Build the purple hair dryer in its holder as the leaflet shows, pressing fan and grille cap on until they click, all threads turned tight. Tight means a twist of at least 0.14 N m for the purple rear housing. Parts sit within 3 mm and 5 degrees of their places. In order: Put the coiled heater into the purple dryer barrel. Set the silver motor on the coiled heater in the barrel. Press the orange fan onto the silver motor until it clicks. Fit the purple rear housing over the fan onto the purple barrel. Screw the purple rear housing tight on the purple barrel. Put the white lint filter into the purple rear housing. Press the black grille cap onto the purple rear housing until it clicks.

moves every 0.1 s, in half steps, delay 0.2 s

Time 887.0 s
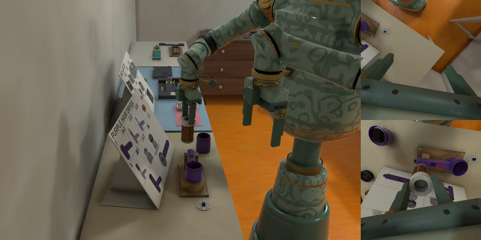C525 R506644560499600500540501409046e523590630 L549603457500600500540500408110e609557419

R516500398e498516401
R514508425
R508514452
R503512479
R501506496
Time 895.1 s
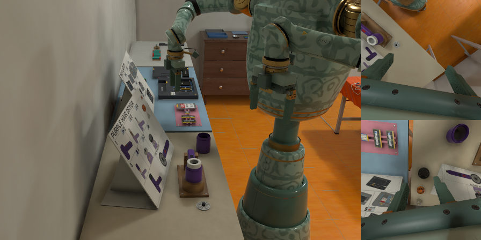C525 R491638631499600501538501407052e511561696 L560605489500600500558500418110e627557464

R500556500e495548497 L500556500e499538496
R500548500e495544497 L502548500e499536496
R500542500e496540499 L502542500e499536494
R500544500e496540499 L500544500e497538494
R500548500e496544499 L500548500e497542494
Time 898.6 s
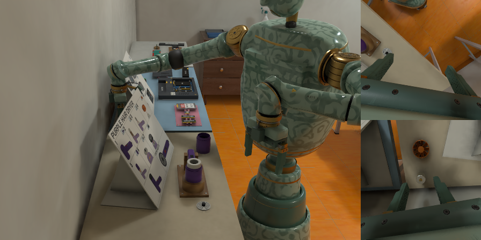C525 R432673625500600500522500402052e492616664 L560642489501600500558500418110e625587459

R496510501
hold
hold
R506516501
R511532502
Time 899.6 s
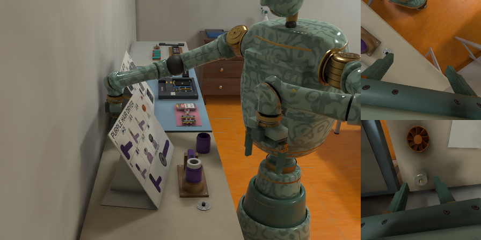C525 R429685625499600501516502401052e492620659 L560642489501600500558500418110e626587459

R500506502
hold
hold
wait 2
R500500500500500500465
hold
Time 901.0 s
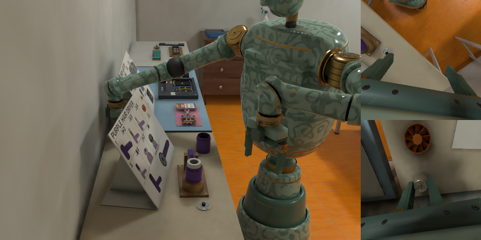C525 R429690625499600502516502401027e492622657 L560642489501600500558500418110e626587459

R559436513
R580458517
R592478517
R596492517499500496500
R596496517
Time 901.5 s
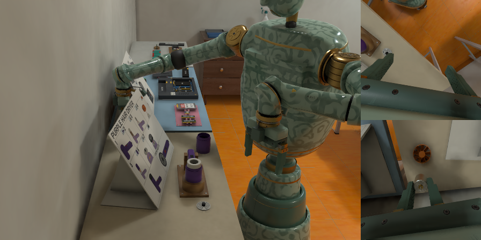C525 R437677626497600502516502401027e496616672 L560642489501600500558500418110e625587459

R594496519
R596494517
R595492511
R593488501
R590482481
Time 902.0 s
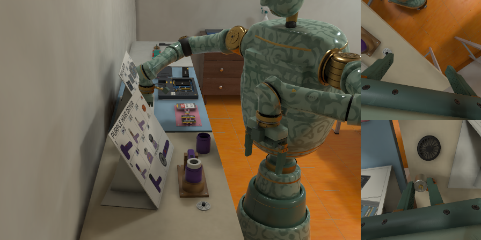C525 R464674631498600501516502401027e504604689 L560642489501600500558500418110e626587459

R583478462
R569478436
R555478414
R540480398
R531482392
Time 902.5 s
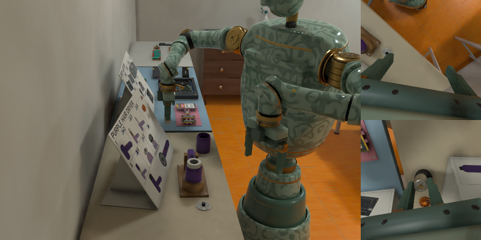C525 R486670624499600501516501401027e505600692 L561642489501600500558500418110e625587459

R527482390
R527482390
R526482388
R527482390e468522380
R529480390e476514380
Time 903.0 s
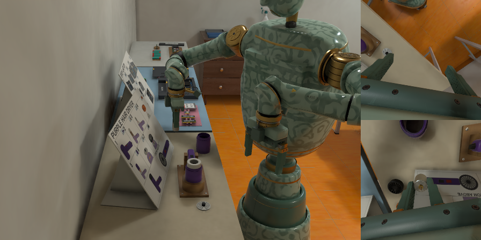C525 R494665596499600501516501401027e495619667 L560642489501600500558500418110e625587459

R529482390e483504381
R529482390e489496382
R527482390e499494385
R527482390e508490385
R527482390e516488388
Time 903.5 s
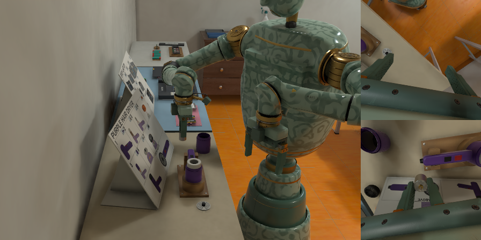C525 R501661567499600501516502401027e488621635 L560643489501600500558500418110e625588459

R527482392e525488393
R526484397e533488401
R522498421e533498428
R514508449e527508455
R507510479
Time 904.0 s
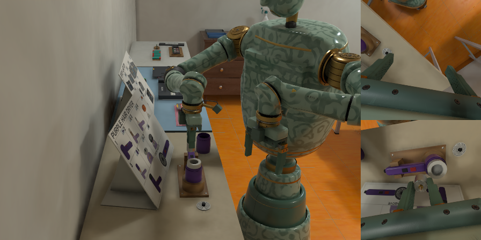C525 R508656538499600502516502401027e494618606 L560642489501600500558500418110e625587459

hold
R498500500
hold
hold
R504506499
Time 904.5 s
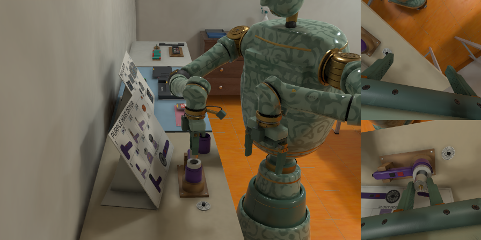C525 R510658531499600501516501401027e497619600 L560642489501600500558500418110e625587459

R506512497
R506516497
R502516498
R500514500
R500514502
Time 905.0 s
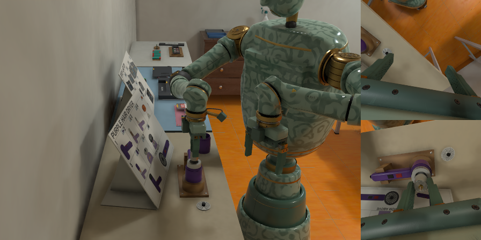C525 R511660530499600501516501401027e498620599 L560642489501600500558500418110e626587459

R502516502
R502518502
R502524502
R500528500
hold
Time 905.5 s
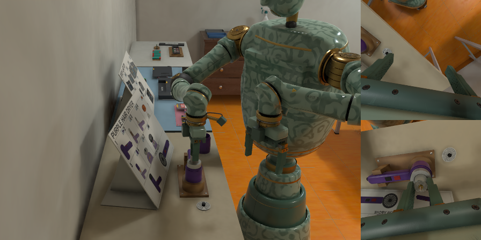C525 R511663530499600500516501401027e499622600 L561642489501600500558500418110e626587459

R502516502
hold
hold
R502508502
R502504502500500498513
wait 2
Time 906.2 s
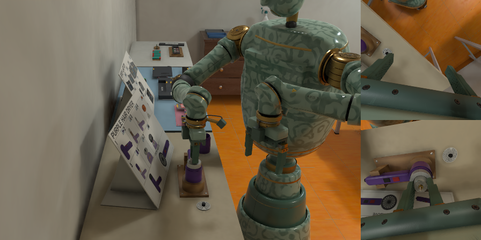C525 R511665530499600500516501401027e500624600 L561642489501600500558500418110e625588459

R500498500
R500494500
R500472500e495486495
R499450506e483470497
R492438528500498502503e468460515
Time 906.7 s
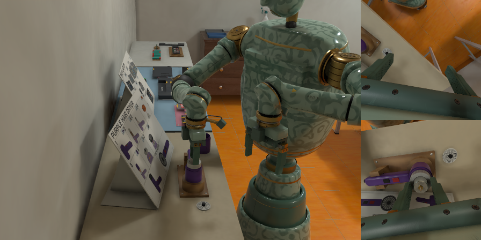C525 R511666530500600500516500401040e500624600 L561642489501600500558500418110e626587459

R484444553500496500504e454454542
R477468581502494500500e453470573
R472494600502492500503e461494594
R469508608502490500500e471508606
R469508610502490498500e480508611
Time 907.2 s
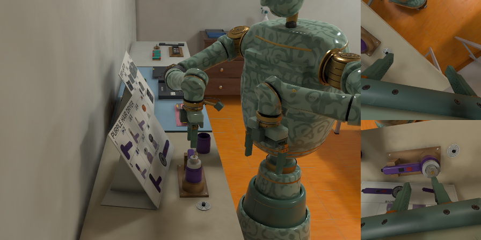C525 R508653540499600500518500402044e491615608 L560642489501600500558500418110e626587459

R471508610502492498500e490508611
R471510610502492500505e498506612
R469510608502490500500e505502615
R469510608502490500500e513500615
R469510610502490500500e523496616
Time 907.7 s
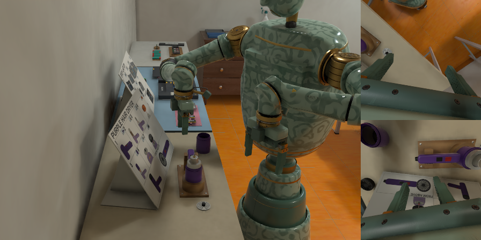C525 R500655568499600500526500404052e487617637 L560642489500600500558500418110e626587459

R469508610502492500505e531490616
R469508610500492500500
R469510608500490500500
R467510607502490500500
R466510605502492500505
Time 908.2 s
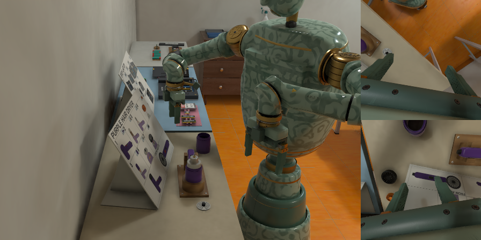C525 R491657597499600500534500406057e493615668 L560642489501600500558500418110e626587459

R459514598500494500500
R449518587500494500500
R439524573
R432528558502498502504
R428534542
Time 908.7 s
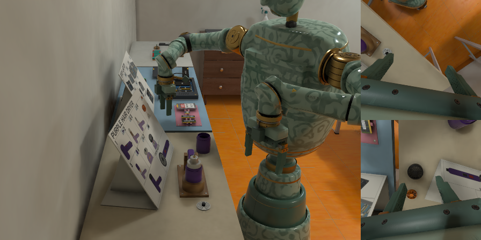C525 R482660621499600500541500409062e504600691 L561642489501600500558500418110e626587459

R425540526
R428544504500498500500
R428546483500498500504
R432550467500498502500
R441552461
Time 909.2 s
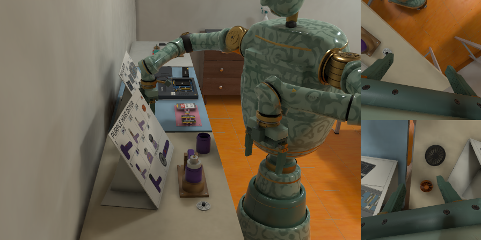C525 R464669633500600501542501409066e504604689 L561642489501600500558500418110e626587459

R463550470
R483544483
R494528491
hold
hold
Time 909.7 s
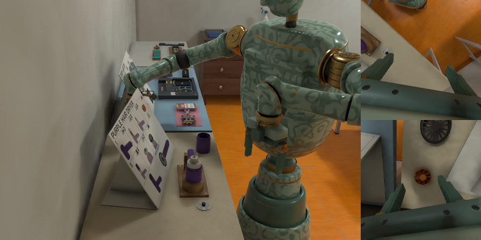C525 R449683626500600501543501410070e500619676 L560643489501600500558500418110e626587459

hold
hold
hold
R500518498
R502536498498500500500
R502544498
